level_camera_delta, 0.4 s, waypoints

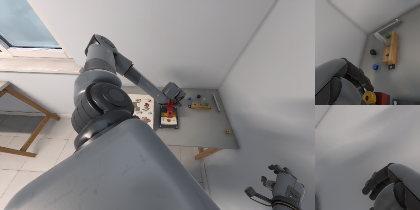R 473 531 14, 37 88 31, 67 -48 56, 36, tips 17 20 123, 26 73 125, 6 73 124, -13 40 66. L 144 607 470, -12 98 16, -80 0 -60, 20, tips 18 -29 123, 25 -66 125, 6 -65 124, -13 -40 59. Base. Head 50 55. Camera 1536, 0 82 57, 100 0 0

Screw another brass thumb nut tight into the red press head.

R500500500500500500500t500500500i500500500m500500500r500500500 L501500502500455500505t499503500i500498500m500497500r500500502
